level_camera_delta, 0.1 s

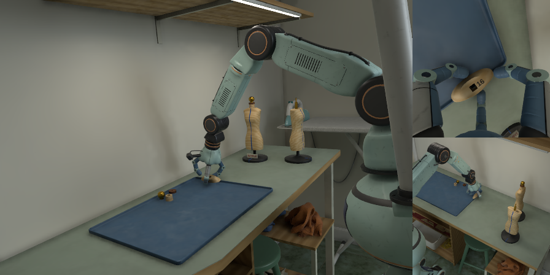R -35 405 1241, -23 93 28, 11 -26 96, 50, tips 0 -33 133, 28 16 134, -29 17 134. Base. Camera 419, -2 19 98, 100 9 0

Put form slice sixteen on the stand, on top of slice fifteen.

R501500501505500495493t500503500i496498499m504497499
